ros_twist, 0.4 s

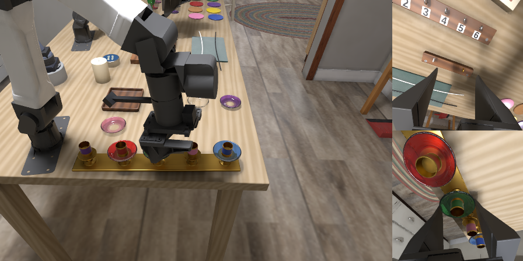R 326 -402 50, 13 -6 -99, 36 93 -1, 64. L 397 296 113, -2 1 -100, -1 100 1, 75. Camera 325 -802 471, 15 72 -68, 99 -17 4

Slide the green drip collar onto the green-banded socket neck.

right_twist: {linear: {x: 0.000, y: 0.000, z: -0.009}, angular: {x: -0.01, y: -0.01, z: 0.00}}
right_gripper: {position: 0.075}
left_twist: {linear: {x: 0.000, y: 0.000, z: 0.000}, angular: {x: 0.00, y: 0.00, z: 0.00}}
left_gripper: {position: 0.075}
